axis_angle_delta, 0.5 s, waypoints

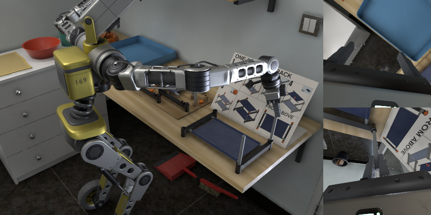R 547 -558 184, 22 -26 -94, 77 64 0, 11. L 344 593 262, 18 23 -96, 55 -83 -10, 110. Base. Camera -345 -1169 859, 43 72 -55, 85 -52 -1

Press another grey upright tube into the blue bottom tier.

right position: 0.0 0.0 -2.5; gripper: 0.0
left position: 0.0 0.0 0.0
base: 0.0 0.0 0.0
